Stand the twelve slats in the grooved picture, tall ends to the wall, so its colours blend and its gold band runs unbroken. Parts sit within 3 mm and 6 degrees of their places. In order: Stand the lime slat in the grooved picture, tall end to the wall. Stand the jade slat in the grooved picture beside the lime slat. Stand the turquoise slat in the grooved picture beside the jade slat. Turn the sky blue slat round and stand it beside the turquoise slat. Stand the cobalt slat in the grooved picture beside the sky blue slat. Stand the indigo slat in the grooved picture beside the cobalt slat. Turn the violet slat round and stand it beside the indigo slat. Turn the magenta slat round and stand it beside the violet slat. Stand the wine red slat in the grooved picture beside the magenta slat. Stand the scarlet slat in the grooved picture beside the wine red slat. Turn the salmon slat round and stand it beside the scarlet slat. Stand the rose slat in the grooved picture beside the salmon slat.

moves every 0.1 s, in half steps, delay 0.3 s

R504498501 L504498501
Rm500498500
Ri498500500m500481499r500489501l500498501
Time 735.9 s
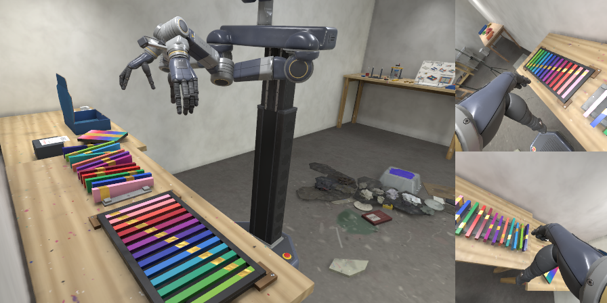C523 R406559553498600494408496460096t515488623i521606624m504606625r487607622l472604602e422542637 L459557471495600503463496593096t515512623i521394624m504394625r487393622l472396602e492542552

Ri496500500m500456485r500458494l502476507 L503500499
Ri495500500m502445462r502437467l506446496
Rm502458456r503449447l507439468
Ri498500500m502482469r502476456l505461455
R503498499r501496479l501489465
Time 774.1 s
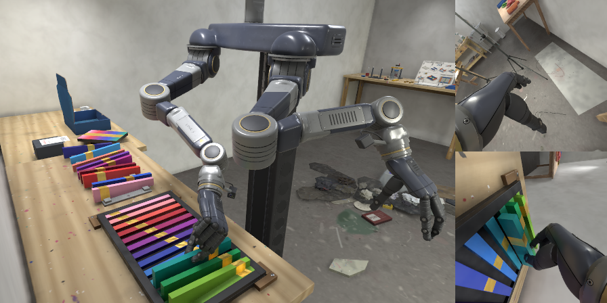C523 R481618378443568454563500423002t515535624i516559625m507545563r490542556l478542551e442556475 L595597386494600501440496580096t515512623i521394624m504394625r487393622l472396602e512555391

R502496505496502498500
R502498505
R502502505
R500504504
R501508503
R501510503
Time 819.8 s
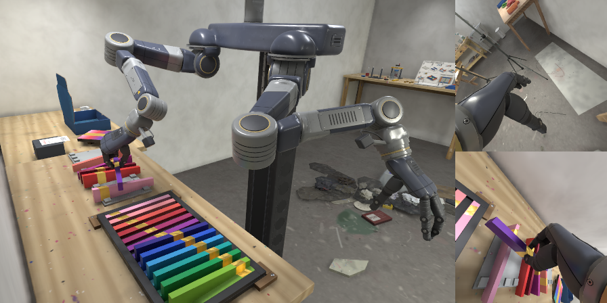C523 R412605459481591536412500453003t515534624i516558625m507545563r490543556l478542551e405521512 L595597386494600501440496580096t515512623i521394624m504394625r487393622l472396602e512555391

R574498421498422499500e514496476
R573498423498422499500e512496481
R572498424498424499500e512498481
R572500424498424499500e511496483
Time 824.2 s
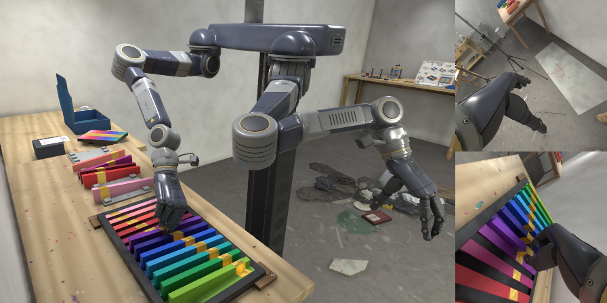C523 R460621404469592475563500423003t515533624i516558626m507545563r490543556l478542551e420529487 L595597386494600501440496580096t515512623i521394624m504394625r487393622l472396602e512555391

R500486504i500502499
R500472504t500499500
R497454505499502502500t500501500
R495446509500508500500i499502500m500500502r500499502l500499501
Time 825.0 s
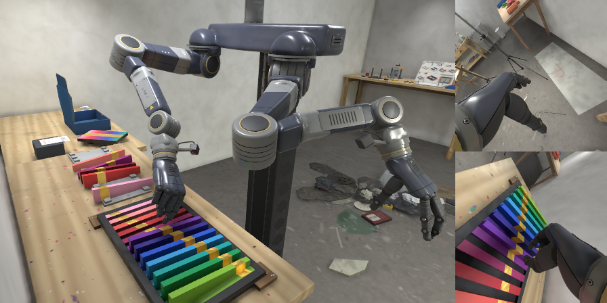C523 R459612405468592476560500420007t515531623i515562625m507545564r490542557l478541551e419522489 L595597386494600501440496580096t515512623i521394624m504394625r487393622l472396602e512555391

R428498576500580500500m500500502l500500502e480518526
R425498577500582500500m500500502r500500502e485514521
R426498579499582502500m500500502r500500502e489516517
R425502581502584501500m500500502l500500502e490514515
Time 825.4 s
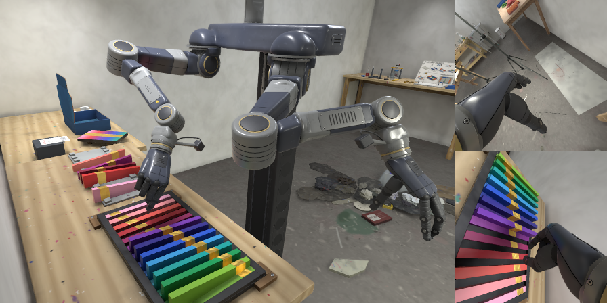C523 R444611421460592497509500400008t515530624i516563625m506543569r490541563l478540556e411527498 L595597386494600501440496580096t515512623i521394624m504394625r487393622l472396602e512555391

R426500584502584501500m500500502r500500502e489512517
R425500585502584501500m500500502r500499501e486512522
R427502586502582501500m500500502l501499501e485518526
R429500587502582501500m500500502e483516534
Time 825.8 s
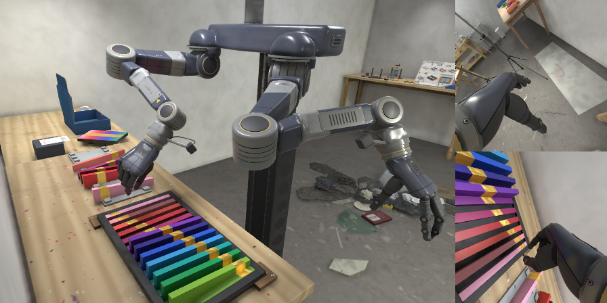C523 R428610439466592520448499415008t515530624i515563625m506543571r490541565l478540559e408530503 L595597386494600501440496580096t515512623i521394624m504394625r487393622l472396602e512555391

R432500591503584499500e483516538
R432500594501584498500m500501501e482514545
R434502594500582500500e483518552
R433500596502582501500e485496546
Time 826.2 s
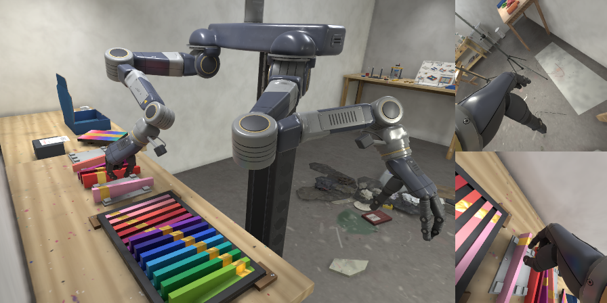C523 R412610458485592536407500462008t515530624i515563625m507543573r490540566l479539559e404534511 L595597386494600501440496580096t515512623i521394624m504394625r487393622l472396602e512555391

R434500599503584499500e486468545
R439500599501582498500e491470549
R442500596500578500500e492474547
R446502589500572500500e493488548
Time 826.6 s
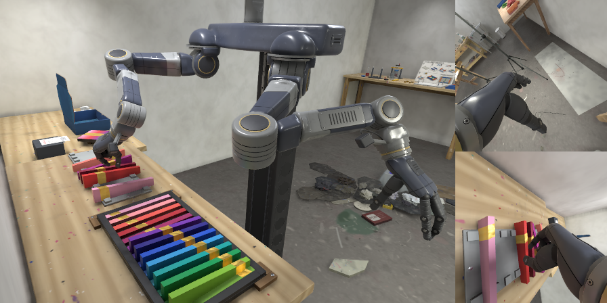C523 R400611477506592539401500517008t515530624i515563625m507544574r490540566l479539559e401534520 L595597386494600501440496580096t515512623i521394624m504394625r487393622l472396602e512555391

R458512570500556500500e495508540
R473526549500538500500e497522523
R487524525502520501500
R497518510
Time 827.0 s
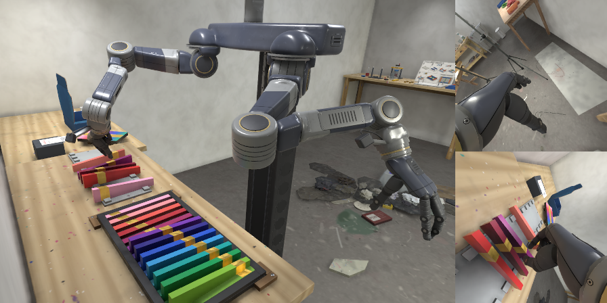C523 R388611496527592529427500568008t515530624i515563625m507544574r490540566l479539559e399529532 L595597386494600501440496580096t515512623i521394624m504394625r487393622l472396602e512555391

R501510503500500500500
hold
hold
hold
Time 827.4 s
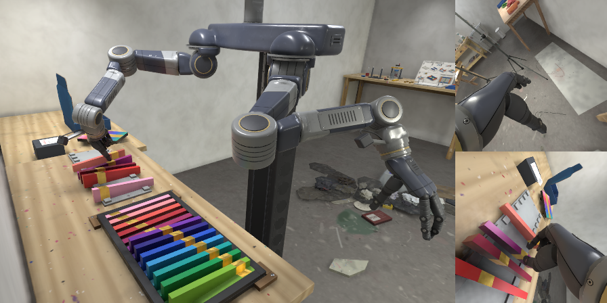C523 R386616501531592525437500577008t515530624i515563625m507544574r490540566l479539559e399533535 L595597386494600501440496580096t515512623i521394624m504394625r487393622l472396602e512555391

hold
hold
R501500498
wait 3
R501506503
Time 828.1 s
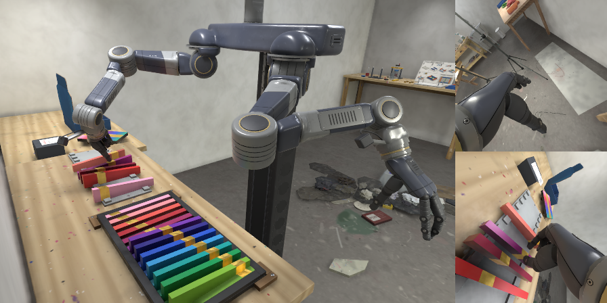C523 R386617501531592525436500577008t515530624i515563625m507544574r490540566l479539559e399533535 L595597386494600501440496580096t515512623i521394624m504394625r487393622l472396602e512555391

R501516503
R501522503
R501524503
R501518503
R501508503499502502500
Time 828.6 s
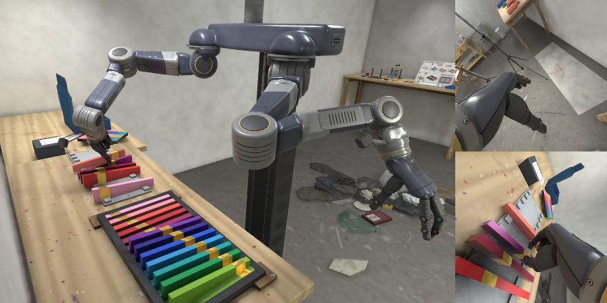C523 R386618501531592525436500577008t515530624i515563625m507544574r490540566l479539559e399534534 L595597386494600501440496580096t515512623i521394624m504394625r487393622l472396602e512555391

R502502501
R502500501500500500500
hold
hold
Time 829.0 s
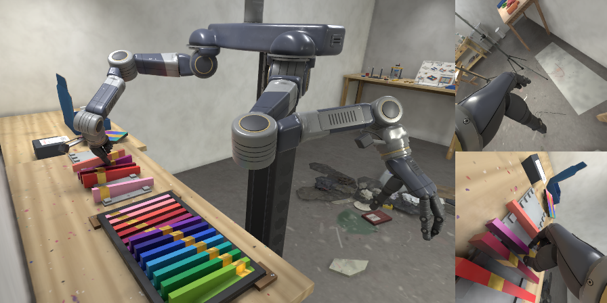C523 R386622501531592525437500577008t515530624i515563625m507544574r490540566l479539559e399537534 L595597386494600501440496580096t515512623i521394624m504394625r487393622l472396602e512555391

Rt500505500i500496500
hold
Rt500505500
Rt500501500i500498500
Rt500504499i500496499
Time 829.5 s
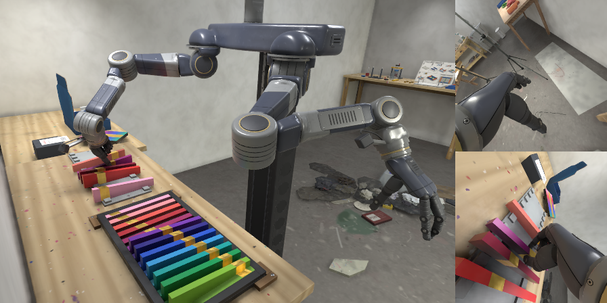C523 R386623501531592525437500577005t515532625i515562625m507544574r490540566l479539559e399537534 L595597386494600501440496580096t515512623i521394624m504394625r487393622l472396602e512555391

Rt500508497i501492497m500500497r500500498l500501498
Rt501512496i502489496r500500497l501500497
Rm500500497l501500497
R501494503m500500497r500500497l501500498
R501484503m500500497r500500497l500500498
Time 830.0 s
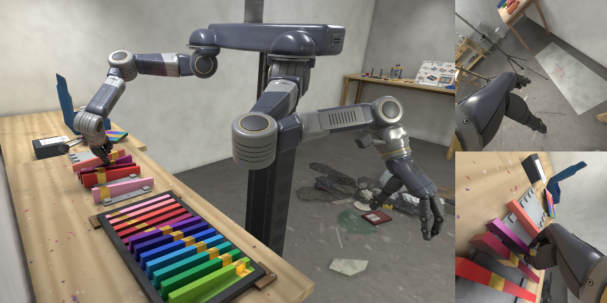C523 R386622501531592525437500577002t515535624i516559625m507544572r490540565l479539558e399537534 L595597386494600501440496580096t515512623i521394624m504394625r487393622l472396602e512555391

R501462503m500500497l500500498
R502436501m500500497r500500497l500500498e498460508 Le499500502
R503428499500498500500e501446503
R505440494500494500500m500500497r500501497l500501498e504444493
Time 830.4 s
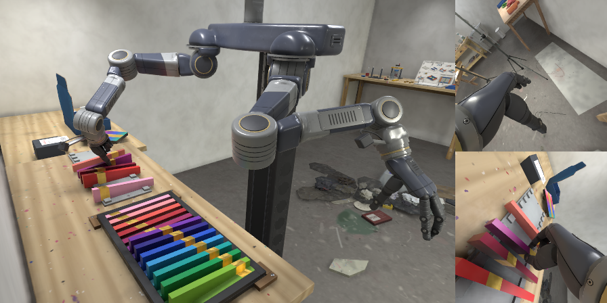C523 R385618501531592525437500577002t515535624i516559625m507544568r491540561l479539555e399535535 L595597386494600501440496580096t515512623i521394624m504394625r487393622l472396602e512555391

R514462480500482500500e505458482
R526482462500464500500m500500497l500501498e505478469
R538496443500448500500m500501498r499501499e507490452
R547500425500434500500e510490440
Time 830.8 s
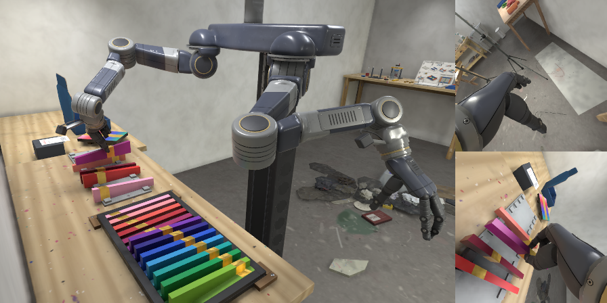C523 R386607499529592526434500575002t515535624i516559625m507544566r491540558l479540553e399525535 L595597386494600501440496580096t515512623i521394624m504394625r487393622l472396602e512555391

R553498417500426500500e513490439
R558498417500424500500r500501499l500501499e516492437
R559500418500424500500e517492444
R558500422500424500500e515502454
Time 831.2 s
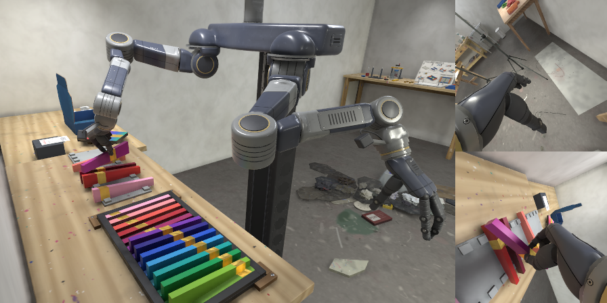C523 R396605483513592538406500533002t515535624i516559625m507545563r490541557l479541552e402521522 L595597386494600501440496580096t515512623i521394624m504394625r487393622l472396602e512555391

R559500424500422500500t502511497r500502499e513504462
R561500423498422499500e516494463
R562500426498424499500e517490466
R561498428498424499500e516490472
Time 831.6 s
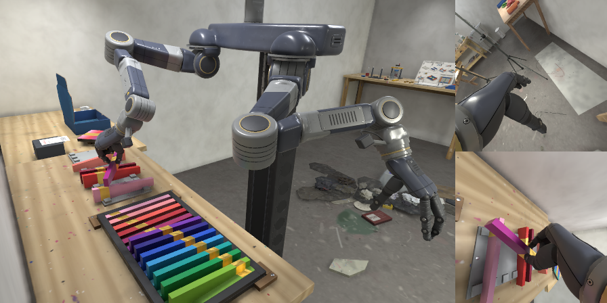C523 R408605465489591539403500474002t515535624i516559625m507545563r490542556l478542551e405520511 L595597386494600501440496580096t515512623i521394624m504394625r487393622l472396602e512555391

R562498431498424499500e513490479
R564500431498424499500e511492483
R563498433498424499500e508492488
R565498434500422500500e506494492
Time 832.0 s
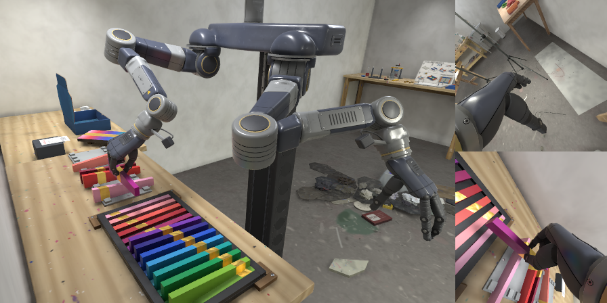C523 R420606449471591528429500429002t516535624i516559625m507545563r490543556l478542551e408518506 L595597386494600501440496580096t515512623i521394624m504394625r487393622l472396602e512555391

R565500434500422500500e506492492
R564500436499424497500e506494492
R563498438499424497500e506494492
R563498438499424497500e515488483
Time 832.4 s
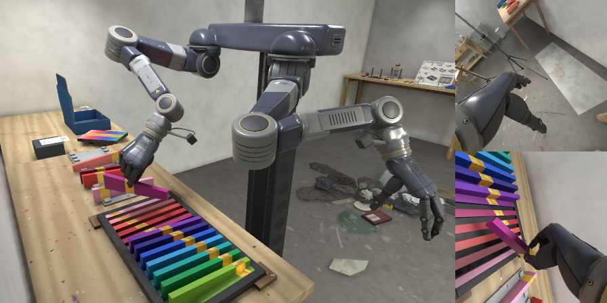C523 R436606431459591505489501401002t516535624i516559625m507545563r490543556l478542551e411516501 L595597386494600501440496580096t515512623i521394624m504394625r487393622l472396602e512555391

R558504442498430499500e523484473
R548516450498442499500
R533532465499458497500
R518546482499476497500
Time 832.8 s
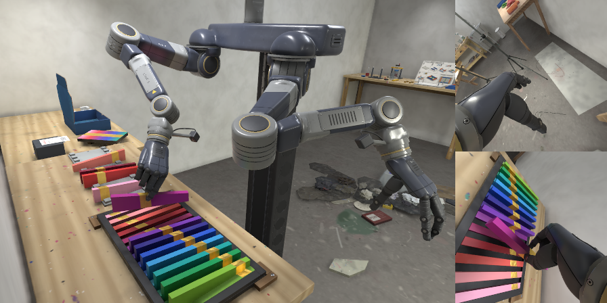C523 R448606418462592485539501408002t516535624i516559625m507545563r490543556l478542551e413514499 L595597386494600501440496580096t515512623i521394624m504394625r487393622l472396602e512555391

R507546495498490499500
R500530500
R499512502
R498504504
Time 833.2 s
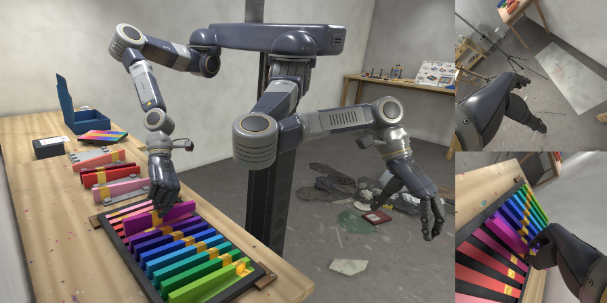C523 R456615410468592475563501423002t516535624i516559625m507545563r490543556l478542551e418518491 L595597386494600501440496580096t515512623i521394624m504394625r487393622l472396602e512555391

R501502503
R501500503
hold
hold
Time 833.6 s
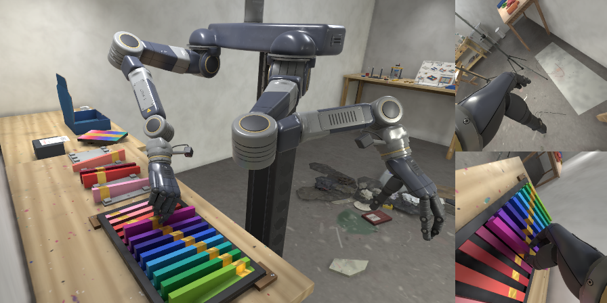C523 R455618410469592475563500423002t516535624i516559625m507545563r490543556l478542551e417521491 L595597386494600501440496580096t515512623i521394624m504394625r487393622l472396602e512555391

hold
hold
R500498504
hold
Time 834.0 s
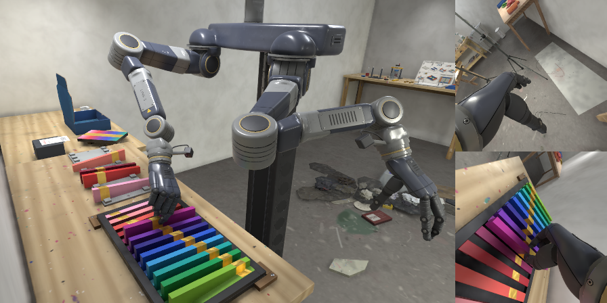C523 R455618410469592475563500422002t516535624i516559625m507545563r490543556l478542551e417521491 L595597386494600501440496580096t515512623i521394624m504394625r487393622l472396602e512555391

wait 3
R501500503
R501504503498498499500
R501504503
R499506502
R501508503
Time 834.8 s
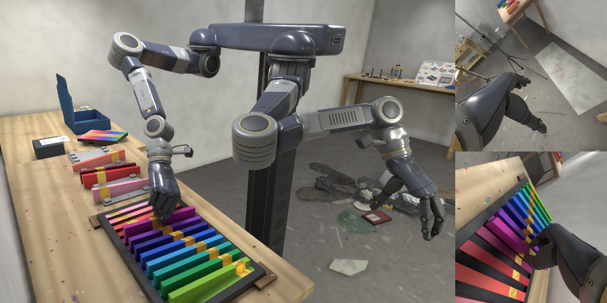C523 R455618410469592475563500422002t516535624i516559625m507545563r490543556l478542551e417521491 L595597386494600501440496580096t515512623i521394624m504394625r487393622l472396602e512555391

R503510504
R501508503
R500508504
R500506504
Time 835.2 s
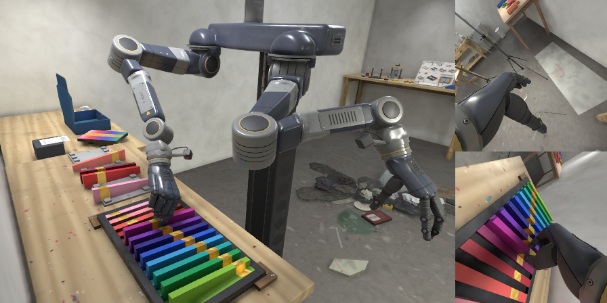C523 R455620410469592474564500423002t516535624i516559625m507545563r490543556l478542551e416524492 L595597386494600501440496580096t515512623i521394624m504394625r487393622l472396602e512555391

hold
hold
Rt501508498i501493498
R498498504t500503499i500497499
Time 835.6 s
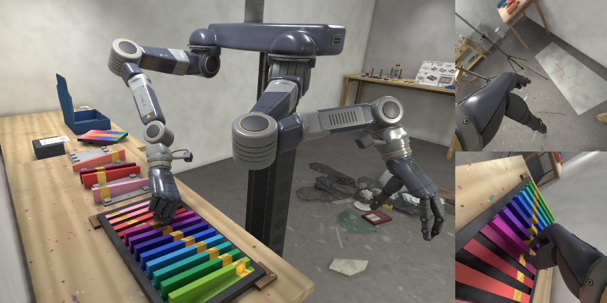C523 R455622410469592474564500423002t516535624i516559625m507545563r490543556l478542551e416526492 L595597386494600501440496580096t515512623i521394624m504394625r487393622l472396602e512555391

Rt500499500i500501500
R497498505t500498500i500502500
R500488504t500498500i500502500
R500476504
R500458504
R496446507t500498500m500500501r500499501l500500501
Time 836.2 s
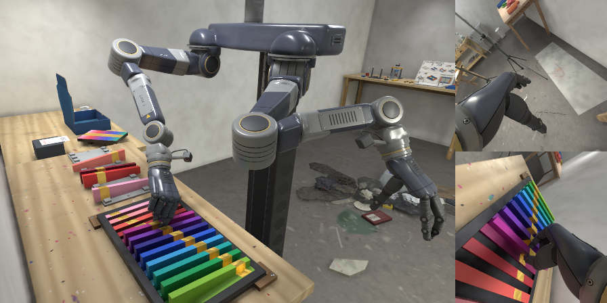C523 R455621411469592474564500423005t516534625i516561625m507545563r490543556l478542551e416526492 L595597386494600501440496580096t515512623i521394624m504394625r487393622l472396602e512555391

R485460521499500502500m500498504r500498504l500499504
R465482538498500504500m500497505r500499503l501497504
R443494559495500506500i500501500m499500505r500498506l500499504
R428500576492500507500m500500504r500499504
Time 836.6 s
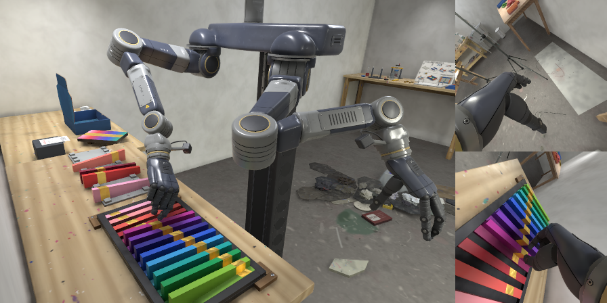C523 R454612411469591474564499423007t515532624i516562625m507545564r490543556l478542551e416515495 L595597386494600501440496580096t515512623i521394624m504394625r487393622l472396602e512555391

R420502587493502510500r500500504l500500502
R417500593493502510500m500500502r500500502
R420500592493500510500m500500502r500500502l500500502
R421502594493500510500r500500502l500500502
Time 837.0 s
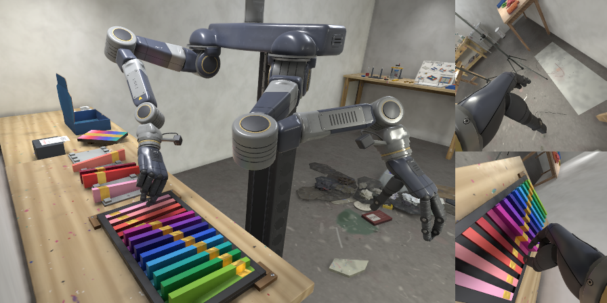C523 R440611425464589470564499423008t515531624i516564625m507543570r490541562l478540556e404520515 L595597386494600501440496580096t515512623i521394624m504394625r487393622l472396602e512555391

R422502597493500510500m500500502r500500502
R423500598493500510500m499500502l501500501
R427500600493500510500m499500502r500499501l501500501
R428502602493500510500
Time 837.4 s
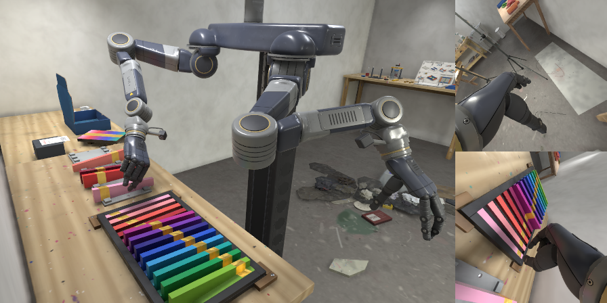C523 R424611443458584466563500423008t515531624i516564625m507543572r490541565l478540558e400522537 L595597386494600501440496580096t515512623i521394624m504394625r487393622l472396602e512555391

R431502604493500510500l500499501
R433502605493502510500
R439502599493502510500
R446506589493500510500
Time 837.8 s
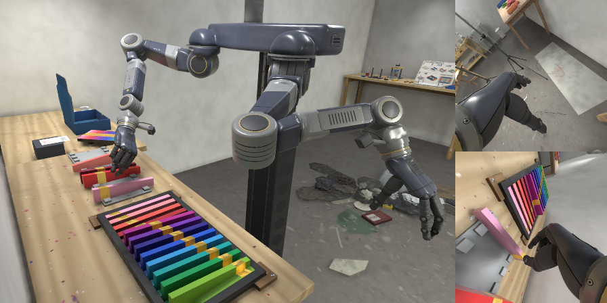C523 R405611467452578460564500423008t515531624i516564625m506543574r490540566l479540559e407523571 L595597386494600501440496580096t515512623i521394624m504394625r487393622l472396602e512555391

R459518567496500507500
R474526543498500504500
R487524521
R496518507
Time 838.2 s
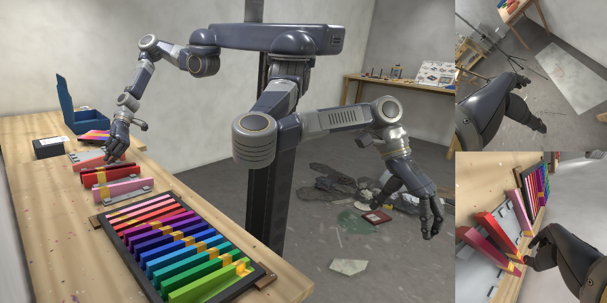C523 R393611486447572456563500423008t515531624i516564625m506543574r490540566l478539560e416524585 L595597386494600501440496580096t515512623i521394624m504394625r487393622l472396602e512555391

hold
R502502501
hold
hold
